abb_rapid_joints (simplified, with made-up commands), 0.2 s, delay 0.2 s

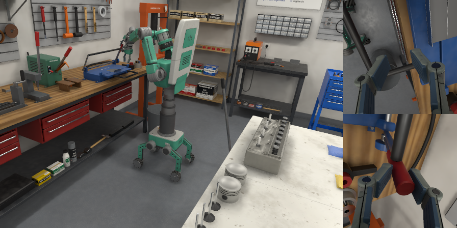R joints 132 21 63 69 -77 -68 -45, 696 -199 257, 62 0 -79, 79 -1 62, 23. L joints 161 -7 33 94 -14 -58 129, 474 45 165, 20 1 -98, 98 -1 20, 32. Torso joints 218. Base. Camera -990 2215 745, 36 -84 -40, -90 -42 7
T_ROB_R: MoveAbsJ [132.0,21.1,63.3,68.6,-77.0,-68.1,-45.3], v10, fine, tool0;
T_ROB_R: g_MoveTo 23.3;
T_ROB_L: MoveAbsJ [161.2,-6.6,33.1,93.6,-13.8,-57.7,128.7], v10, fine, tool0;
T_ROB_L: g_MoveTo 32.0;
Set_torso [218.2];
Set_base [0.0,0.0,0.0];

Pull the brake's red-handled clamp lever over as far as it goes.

T_ROB_R: MoveAbsJ [134.5,25.6,62.4,81.0,-82.9,-64.9,-36.5], v300, fine, tool0;
T_ROB_R: g_MoveTo 0.0;
T_ROB_L: MoveAbsJ [161.3,-6.6,33.2,93.6,-13.8,-57.8,128.7], v10, fine, tool0;
